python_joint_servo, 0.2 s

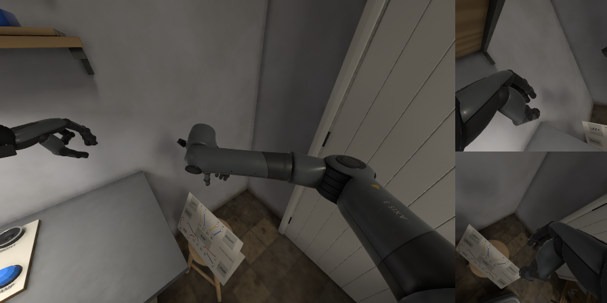R joints 79 27 -71 97 62 -102 116, 558 55 1038, -19 14 -97, 79 -56 -23, 50, tips 17 12 124, 26 79 125, 6 79 125, -15 79 121. L joints 46 147 -65 133 28 10 98, 489 400 1231, 42 -16 -89, -90 2 -43, 22, tips 17 -28 123, 25 -66 125, 6 -66 124, -13 -40 66. Torso joints 703. Base. Head 0 36. Camera 138 0 1473, 81 0 -59, 0 -100 0
right.servo_j([1.378, 0.479, -1.231, 1.686, 1.076, -1.783, 2.030])
right.gripper.move(0.050)
right.move_thumb(0.017, 0.012, 0.124)
right.move_index(0.026, 0.079, 0.125)
right.move_middle(0.006, 0.079, 0.125)
right.move_ring(-0.015, 0.079, 0.121)
left.servo_j([0.796, 2.564, -1.136, 2.314, 0.481, 0.180, 1.713])
left.gripper.move(0.022)
left.move_thumb(0.017, -0.028, 0.123)
left.move_index(0.025, -0.066, 0.125)
left.move_middle(0.006, -0.066, 0.124)
left.move_ring(-0.013, -0.040, 0.066)
torso.move(0.703)
base.move(0.000, 0.000, 0.000)
head.move(0.002, 0.629)

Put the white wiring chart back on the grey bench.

right.servo_j([1.396, 0.303, -1.235, 1.459, 1.091, -1.758, 2.076])
right.gripper.move(0.041)
right.move_thumb(0.017, 0.020, 0.123)
right.move_index(0.026, 0.074, 0.124)
right.move_middle(0.006, 0.076, 0.124)
right.move_ring(-0.016, 0.079, 0.121)
left.servo_j([0.797, 2.566, -1.136, 2.316, 0.481, 0.182, 1.714])
left.move_index(0.025, -0.067, 0.125)
